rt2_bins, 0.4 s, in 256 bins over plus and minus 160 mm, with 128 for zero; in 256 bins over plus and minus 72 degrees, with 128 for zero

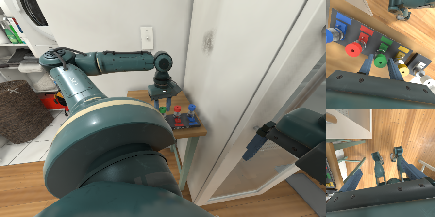R 283 56 167, 0 0 -100, 0 -100 0, 110. L 236 443 79, 0 0 -100, -100 7 0, 42. Base. Head 65 36. Camera 67 79 378, 34 73 -59, 90 -43 0

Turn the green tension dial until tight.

0 128 128 128 128 128 128 0 128 128 128 128 128 207 158 128 128 128 128 128
